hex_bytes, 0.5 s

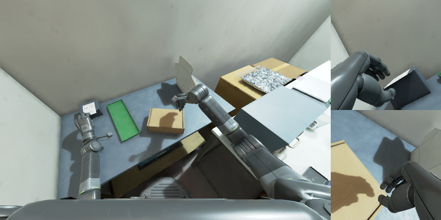R 88 527 458, -6 100 -4, -30 2 95, 10, tips 14 34 124, 21 59 125, 4 60 125, -13 60 122, -28 63 110. L -484 576 414, -44 48 76, 24 87 -42, 29, tips 15 -25 124, 21 -69 125, 4 -69 125, -12 -70 122, -28 -71 109. Base. Head 0 50. Camera 664, 0 77 64, 100 0 0

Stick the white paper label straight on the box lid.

800800800800800800E3D80080080080080080080080080080080080080080080080378B9338317FF801BD27FE7EC7FF8007F4800800807809800819800800800800800800800800800
